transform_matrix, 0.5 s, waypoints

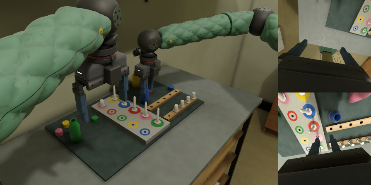R 767 -124 127, 1 0 -100, 0 -100 0, 33. L 596 239 302, 0 0 -100, 0 -100 0, 110. Base. Camera 236 523 610, 57 -64 -51, -74 -67 1
right matrix: 1.000 0.000 0.013 0.767 0.000 -1.000 0.000 -0.124 0.013 0.000 -1.000 0.127; gripper: 0.033
left matrix: 1.000 0.001 -0.002 0.596 0.001 -1.000 -0.001 0.239 -0.002 0.001 -1.000 0.302; gripper: 0.110
base: 0.000 0.000 0.000

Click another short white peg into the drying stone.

right matrix: 1.000 0.000 0.002 0.677 0.000 -1.000 -0.001 -0.195 0.002 0.001 -1.000 0.106
left matrix: 1.000 0.001 -0.003 0.596 0.001 -1.000 0.000 0.238 -0.003 0.000 -1.000 0.302
